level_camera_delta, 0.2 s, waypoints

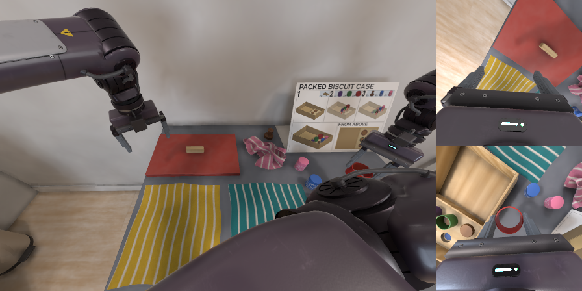R 463 405 253, -24 95 -19, -64 0 77, 57. L -223 337 322, 0 100 0, 87 0 50, 110. Base. Head -30 48. Camera 536, 0 75 67, 100 0 0

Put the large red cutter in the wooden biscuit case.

R526500482500483500497 L500500500 B500500500 E501500
